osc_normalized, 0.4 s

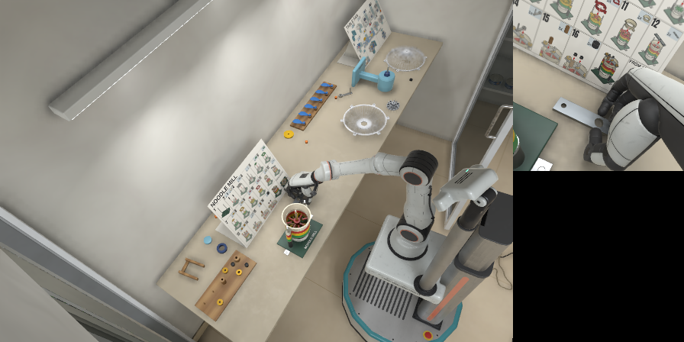R 588 30 -3, 1 20 -98, 100 -6 -1, 13, tips 25 41 154, 25 91 156, 9 62 106, -14 57 94, -30 55 84. Base. Camera 88 814 1527, 41 -44 -80, -85 -50 -16

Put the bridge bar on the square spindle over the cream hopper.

[0.000, 0.000, 0.000, 0.000, 0.000, 0.000, 0.90, 0.000, 0.025, -0.011, 0.004, -0.029, -0.012, 0.000, -0.004, -0.030, 0.000, -0.001, -0.023, 0.000, 0.003, -0.013, 0.000, 0.000, 0.000]
